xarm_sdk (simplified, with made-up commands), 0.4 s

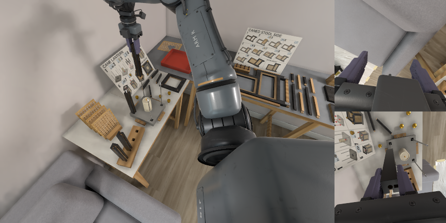R 381 -720 418, 0 0 -100, -92 38 0, 30. L 634 97 176, 0 0 -100, 0 -100 0, 94. Base. Head -86 55. Camera 165 -72 795, 4 -58 -82, -100 -7 0
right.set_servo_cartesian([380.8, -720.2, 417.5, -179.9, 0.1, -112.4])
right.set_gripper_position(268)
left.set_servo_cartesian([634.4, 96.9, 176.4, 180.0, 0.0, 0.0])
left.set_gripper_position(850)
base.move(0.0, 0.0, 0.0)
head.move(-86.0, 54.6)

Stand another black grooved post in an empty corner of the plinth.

right.set_servo_cartesian([380.3, -720.5, 338.6, -179.9, 0.2, -112.4])
right.set_gripper_position(0)
left.set_servo_cartesian([634.1, 97.0, 176.5, 180.0, 0.0, 0.0])
head.move(-85.9, 54.6)
